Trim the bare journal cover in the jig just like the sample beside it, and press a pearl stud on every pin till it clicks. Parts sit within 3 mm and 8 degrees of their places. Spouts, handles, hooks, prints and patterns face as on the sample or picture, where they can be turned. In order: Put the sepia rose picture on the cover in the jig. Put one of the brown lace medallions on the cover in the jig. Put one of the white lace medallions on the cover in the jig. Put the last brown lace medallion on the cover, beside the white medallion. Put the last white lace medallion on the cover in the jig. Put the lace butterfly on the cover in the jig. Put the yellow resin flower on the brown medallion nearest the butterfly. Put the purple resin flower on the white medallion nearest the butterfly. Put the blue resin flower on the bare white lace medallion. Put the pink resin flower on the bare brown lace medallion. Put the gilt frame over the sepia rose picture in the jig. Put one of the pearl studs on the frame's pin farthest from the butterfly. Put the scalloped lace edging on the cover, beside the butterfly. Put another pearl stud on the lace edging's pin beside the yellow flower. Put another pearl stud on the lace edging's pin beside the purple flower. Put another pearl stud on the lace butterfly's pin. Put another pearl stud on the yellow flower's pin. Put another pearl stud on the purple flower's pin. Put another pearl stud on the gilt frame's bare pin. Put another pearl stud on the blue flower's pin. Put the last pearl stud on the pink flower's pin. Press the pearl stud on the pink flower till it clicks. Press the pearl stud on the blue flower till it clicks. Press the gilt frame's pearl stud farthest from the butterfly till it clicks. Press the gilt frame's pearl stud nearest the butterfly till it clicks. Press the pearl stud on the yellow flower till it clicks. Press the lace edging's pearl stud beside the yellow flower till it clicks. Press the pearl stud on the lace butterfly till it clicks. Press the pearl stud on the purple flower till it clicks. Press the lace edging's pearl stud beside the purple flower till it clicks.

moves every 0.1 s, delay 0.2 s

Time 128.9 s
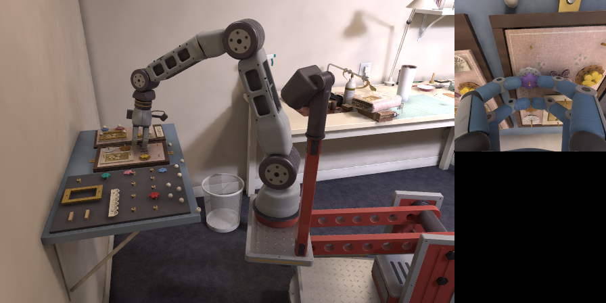C527 R420638535482598496523500403022t519480630i518517632m482508628r482492628e514540509

R500500500i502491496m500498499r500502499
Rt499507497i502490496m500497498r500503498
Ri502490496
Ri502490495m500498499r500502499
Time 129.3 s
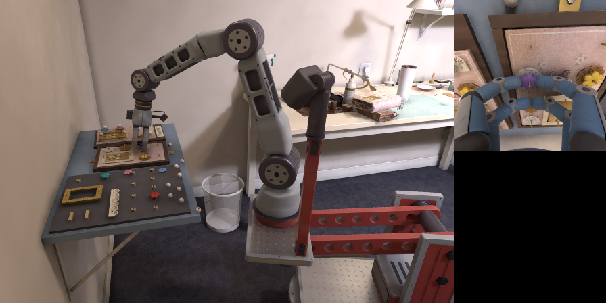C527 R420639535482598496523500403021t519480631i518517632m482508628r482492628e514540509

Ri502490495
Ri502490495
Ri502489495
Ri502490495m500498499r500502499
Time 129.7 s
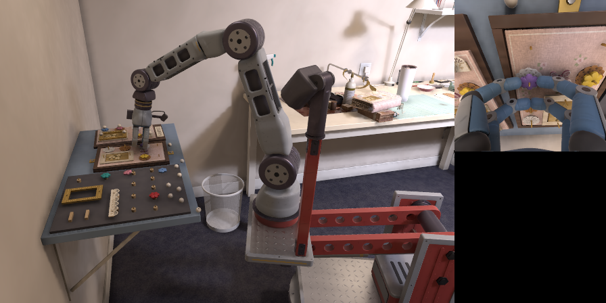C527 R420639535482598496523500403021t518480631i518517632m482507628r482493628e514540509

Rt500503499i501495498m500499500r500501500
R500500500t500499500i500500501m500501500r500499500
R500499500i500501500
Rt500499500i500501500m500501500r500499500
Rt500499500i500502500m500501500r500499500
Rt500498500i500503500m500502500r500498500
Rt500495500i500506500m500507501r500493501
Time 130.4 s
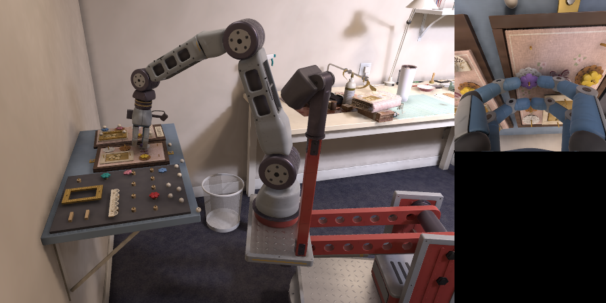C527 R420638535482598496523500403023t518479631i518518632m482508628r482492628e514540509

Rt500494500i500507499m500514502r500486502
Rt501497500i500504499m500514502r500487502
R500499500t501500500r500490502
R500494500t500502500m500505501r500495501
